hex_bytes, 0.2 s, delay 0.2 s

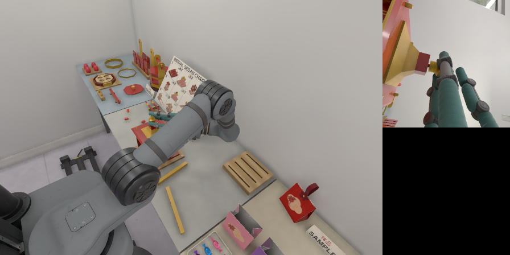R -126 520 581, -98 0 19, -16 -49 -85, 31. Base. Camera 1505, 4 70 72, 100 -5 0

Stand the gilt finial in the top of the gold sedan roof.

8008008007E780280CA33800800800
